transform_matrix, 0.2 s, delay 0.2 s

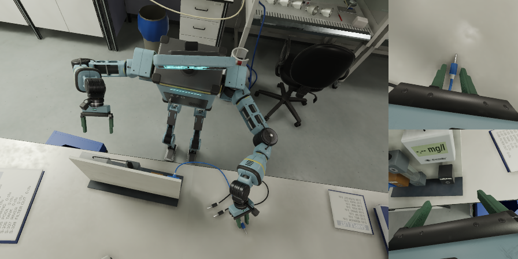R 464 -361 211, 65 12 -75, 17 -98 -1, 110. L 713 406 23, 51 33 -79, 56 -83 2, 32. Base. Camera 916 91 1123, -52 -1 -85, -17 98 10
right matrix: 0.744 0.174 0.646 0.464 0.126 -0.985 0.120 -0.361 0.657 -0.008 -0.754 0.211; gripper: 0.110
left matrix: 0.653 0.557 0.513 0.713 0.449 -0.830 0.330 0.406 0.610 0.015 -0.793 0.023; gripper: 0.032
base: 0.000 0.000 0.000

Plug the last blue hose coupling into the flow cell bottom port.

right matrix: 0.744 0.174 0.646 0.464 0.126 -0.985 0.120 -0.361 0.657 -0.008 -0.754 0.210
left matrix: 0.652 0.556 0.514 0.716 0.448 -0.831 0.330 0.408 0.611 0.015 -0.791 0.017
